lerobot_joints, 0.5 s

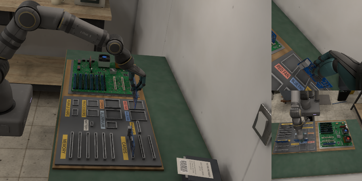R joints 3 25 1 86 1 33 -2, 608 -1 143, 0 0 -100, 100 0 0, 0, tips 13 34 105, 20 46 105, 6 45 106. Torso joints 544. Base. Camera 381 -1149 798, 17 85 -49, 98 -12 13
{"j1.pos": 2.8, "j2.pos": 24.7, "j3.pos": 1.3, "j4.pos": 85.9, "j5.pos": 0.9, "j6.pos": 32.6, "j7.pos": -2.2, "grip.pos": 0, "thumb_x.pos": 12.8, "thumb_y.pos": 34.0, "thumb_z.pos": 104.6, "index_x.pos": 20.0, "index_y.pos": 45.7, "index_z.pos": 104.9, "middle_x.pos": 5.8, "middle_y.pos": 45.4, "middle_z.pos": 105.6, "t1.pos": 544.0, "forward.pos": 0.0, "left.pos": 0.0, "turn_left.pos": 0.0}

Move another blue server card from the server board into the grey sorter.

{"j1.pos": 23.5, "j2.pos": 33.4, "j3.pos": 7.2, "j4.pos": 76.3, "j5.pos": 12.0, "j6.pos": 35.9, "j7.pos": -26.1, "grip.pos": 1, "thumb_x.pos": 12.8, "thumb_y.pos": 42.0, "thumb_z.pos": 102.6, "index_x.pos": 18.7, "index_y.pos": 41.5, "index_z.pos": 103.7, "middle_x.pos": 5.1, "middle_y.pos": 40.8, "middle_z.pos": 103.5, "t1.pos": 544.0, "forward.pos": 0.0, "left.pos": -0.1, "turn_left.pos": 0.0}
